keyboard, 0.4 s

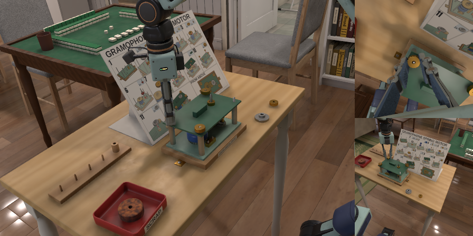R -68 490 808, 1 100 0, -10 0 99, 25. Camera 611, -5 53 85, 100 10 0

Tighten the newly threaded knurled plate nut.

> e52 j1 x9
